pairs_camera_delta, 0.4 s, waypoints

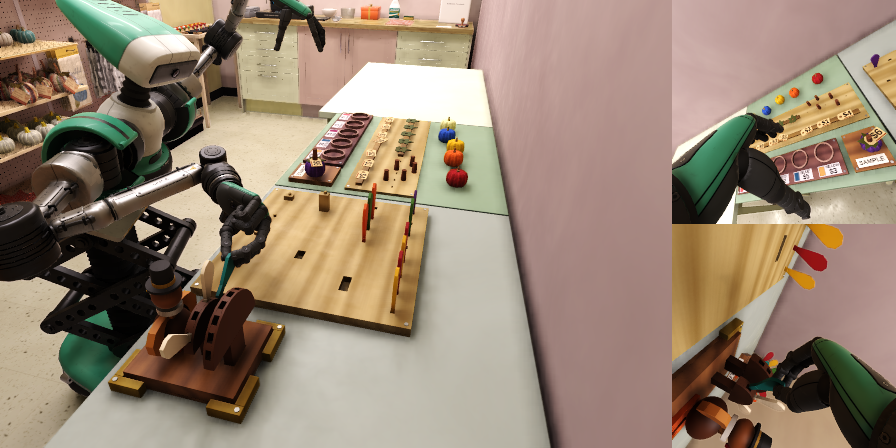R -161 48 666, -17 67 -72, 98 14 -11, 1, tips 15 39 124, 24 56 125, 6 54 125, -10 43 56, -22 42 51. L -101 -484 1163, -2 86 52, -100 -1 -2, 96, tips 15 12 123, 21 -106 124, 4 -106 125, -13 -107 122, -28 -104 102. Base. Camera 502, 2 -86 -52

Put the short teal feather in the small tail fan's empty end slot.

R: position x=-1 y=+2 z=-1 rotation rx=+1.7 ry=+0.0 rz=+1.0 grip=-1 thumb thumb_x=+0 thumb_y=+15 thumb_z=-5 index index_x=-2 index_y=-6 index_z=-2 middle middle_x=-1 middle_y=-8 middle_z=-4 ring ring_x=+0 ring_y=+0 ring_z=+0 little little_x=+0 little_y=+0 little_z=+0 | L: position x=+0 y=+0 z=+0 | base forward=+0 left=+0 turn_left=+0.0
